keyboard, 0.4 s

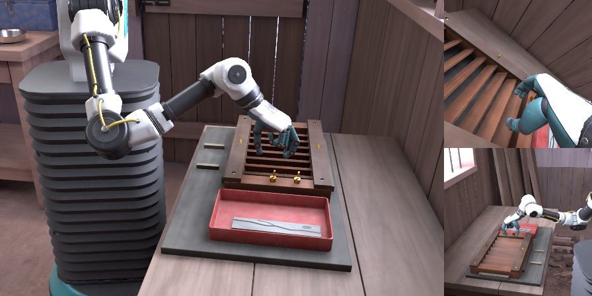R 133 501 960, 0 100 0, 99 0 -13, 51, tips 15 14 124, 23 79 125, 6 80 125, -10 41 65, -21 38 58. Base. Camera 603, 1 46 89, 100 -1 0

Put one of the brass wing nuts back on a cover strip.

> d40 f2 s60 ring 0 -1 0 little 0 1 1
